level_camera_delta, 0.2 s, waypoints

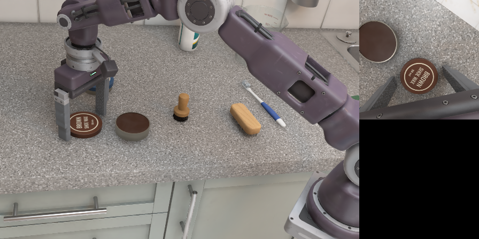R -124 600 731, 0 100 0, -53 0 -85, 102. Camera 1526, 8 61 79, 99 -13 0

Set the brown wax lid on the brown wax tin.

R500501500500500500489
